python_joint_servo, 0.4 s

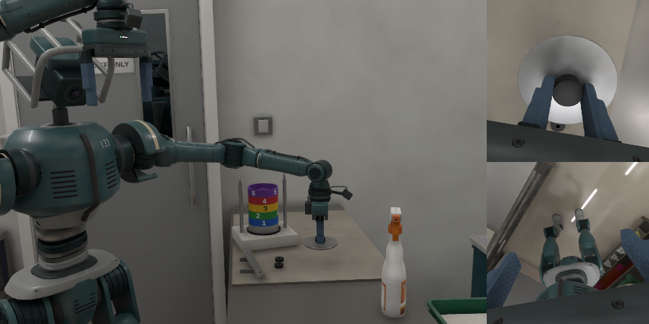R joints 156 8 -129 62 -24 106 -140, 408 -83 572, 0 0 -100, 0 -100 0, 110. L joints 61 73 -66 68 84 -83 23, 443 575 109, 1 0 -100, 50 -86 0, 30. Torso joints 489. Base. Camera 1139 -603 601, -63 75 -18, 77 64 -3
right.servo_j([2.727, 0.145, -2.253, 1.091, -0.426, 1.859, -2.445])
right.gripper.move(0.110)
left.servo_j([1.067, 1.274, -1.156, 1.179, 1.466, -1.447, 0.408])
left.gripper.move(0.030)
torso.move(0.489)
base.move(0.000, 0.000, 0.000)

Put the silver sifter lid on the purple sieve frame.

right.servo_j([2.727, 0.146, -2.253, 1.092, -0.426, 1.857, -2.445])
left.servo_j([1.061, 1.558, -1.099, 1.429, 1.574, -1.531, 0.396])
left.gripper.move(0.026)
